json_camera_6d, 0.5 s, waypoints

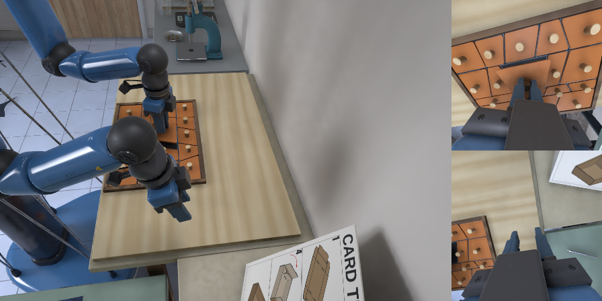R -92 121 619, 24 62 75, 15 74 -66, 35. L -192 -72 870, -6 67 74, -25 71 -66, 14. Base. Camera 682, 6 -67 -74
{"right": {"position": [-0.092, 0.121, 0.619], "rotation": [0.959, -0.271, -0.083, 0.152, 0.739, -0.656], "gripper": 0.035}, "left": {"position": [-0.192, -0.072, 0.870], "rotation": [0.967, 0.223, -0.124, -0.248, 0.706, -0.664], "gripper": 0.014}, "base": [0.000, 0.000, 0.000]}

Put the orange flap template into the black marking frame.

{"right": {"position": [-0.092, 0.122, 0.619], "rotation": [0.959, -0.273, -0.083, 0.153, 0.738, -0.658], "gripper": 0.034}, "left": {"position": [-0.192, -0.062, 0.882], "rotation": [0.967, 0.222, -0.124, -0.247, 0.706, -0.664], "gripper": 0.000}, "base": [0.000, 0.000, 0.000]}
